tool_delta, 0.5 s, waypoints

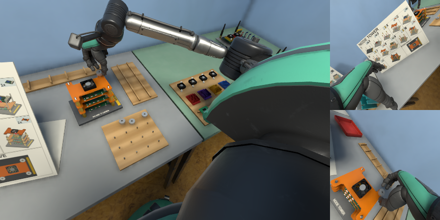R -195 356 448, 0 100 2, -81 -1 59, 28, tips 14 25 124, 24 68 125, 6 68 125, -10 40 61, -22 40 55. L -494 269 -116, 0 100 0, 29 0 -96, 96, tips 15 12 123, 21 -106 124, 4 -106 125, -13 -107 122, -28 -104 102. Base. Head -46 46. Camera 483, 7 78 62, 100 -9 0

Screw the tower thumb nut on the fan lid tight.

R499501505499502441499t500500499i500500500m500500500r500500504l500500503 L500500500 B500500500
